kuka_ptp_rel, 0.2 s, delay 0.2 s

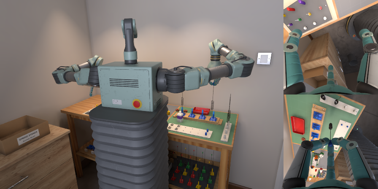R joints 98 58 -78 93 -137 138 5, 491 -374 1120, 0 -1 -100, -94 34 0, 7, tips 0 -12 146, 9 5 146, -10 6 145. L joints 64 79 -52 116 -136 130 -102, 374 439 1038, 0 0 -100, 0 -100 0, 142, tips 0 82 147, 71 -41 147, -71 -41 147. Torso joints 411. Base. Camera -825 -401 1446, 88 37 -30, 37 -93 -5

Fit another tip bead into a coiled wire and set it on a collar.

R: PTP_REL {A1 0.92, A2 -6.82, A3 -0.93, A4 -6.60, A5 0.01, A6 -0.71, A7 0.72}
R: GRIP(0.0)
